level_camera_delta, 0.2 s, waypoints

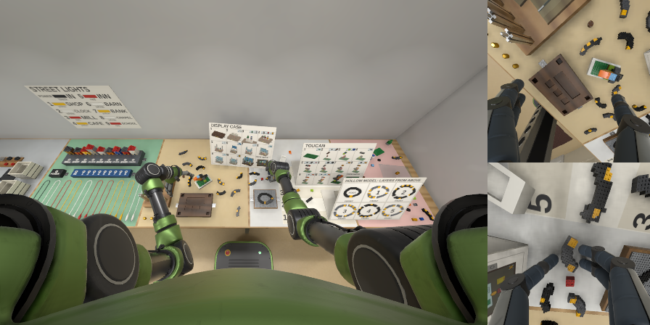R 179 982 479, 1 100 -2, 25 -3 -97, 30, tips 0 -24 146, 12 23 147, -12 23 147. L -339 815 351, 0 100 0, 67 0 74, 126, tips 0 75 145, 12 -74 147, -12 -74 147. Base. Head 0 59. Camera 1006, 0 86 51, 100 0 0

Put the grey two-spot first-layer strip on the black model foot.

R500508500500500500501t500501500i500500500m500500500 L500500500 B500500500
